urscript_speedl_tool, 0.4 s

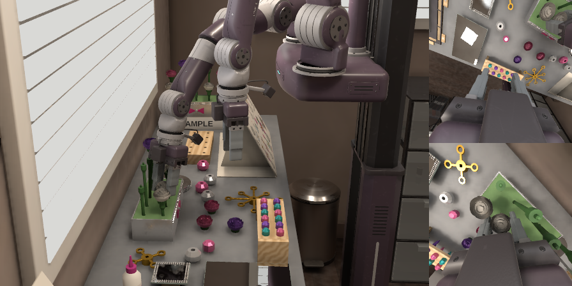R -132 627 1327, -14 98 -16, -76 0 65, 40. L 41 471 1204, 1 100 1, -20 -1 98, 51. Base. Camera 741, 0 35 94, 100 0 0

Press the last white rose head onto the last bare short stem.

speedl(in_tool([0.009, 0.000, -0.025, 0.00, 0.00, 0.00]), a=5) # right
rq_move(173) # right
speedl(in_tool([0.002, -0.001, 0.001, 0.00, 0.00, 0.00]), a=5) # left
rq_move(116) # left
set_base([0.000, 0.000, 0.000])
